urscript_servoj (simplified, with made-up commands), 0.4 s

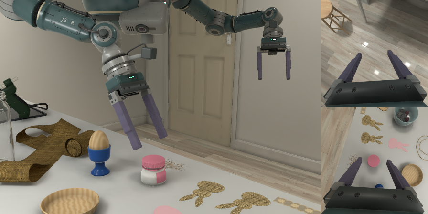R joints 50 64 -77 99 49 -45 -142, 412 -283 94, 49 7 -87, 17 -99 1, 76. L joints 12 58 -1 85 82 -82 119, 360 345 156, 31 -40 -86, -84 -55 -4, 80. Torso joints 582. Camera 888 -720 311, -69 68 -23, 70 71 0
right: servoj([0.8731, 1.1209, -1.3401, 1.7346, 0.8636, -0.7880, -2.4823])
right: rq_move(12)
left: servoj([0.2062, 1.0089, -0.0115, 1.4903, 1.4399, -1.4260, 2.0808])
left: rq_move(0)
set_torso([0.582])

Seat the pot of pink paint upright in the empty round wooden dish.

right: servoj([0.8885, 1.1056, -1.3534, 1.6883, 0.9456, -0.7778, -2.5799])
left: servoj([0.2072, 1.0087, -0.0122, 1.4896, 1.4400, -1.4268, 2.0806])
